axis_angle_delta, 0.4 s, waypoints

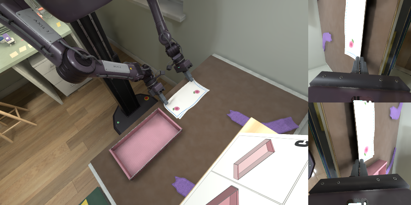R 359 76 38, 70 0 -72, 72 0 70, 2. L 359 297 38, 69 1 -72, -72 -1 -69, 2. Base. Camera 696 -196 736, -46 28 -84, 68 72 -14

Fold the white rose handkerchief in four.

right position: -0.1 -0.1 0.0; rotation: -0.79 -0.34 -0.51 0.1; gripper: 1.8
left position: 0.0 0.1 0.0; rotation: 0.76 -0.65 -0.01 0.4; gripper: 1.8
base: 0.0 0.0 0.0
